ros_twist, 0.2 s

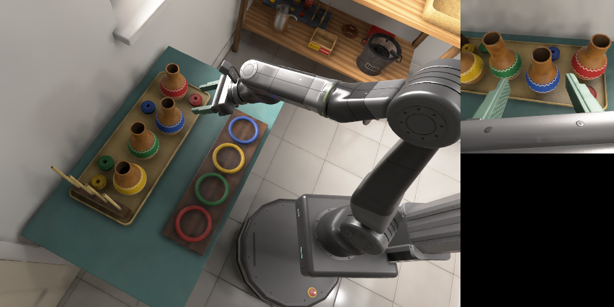R 526 -349 259, 75 -17 -64, -23 -97 0, 72. Base. Camera 524 130 991, -11 -39 -91, -99 -1 13

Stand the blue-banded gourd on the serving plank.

twist: {linear: {x: 0.172, y: -0.059, z: -0.112}, angular: {x: 0.01, y: 0.04, z: -0.12}}
gripper: {position: 0.072}
cmd_vel: {linear: {x: 0.000, y: 0.000}, angular: {z: 0.00}}
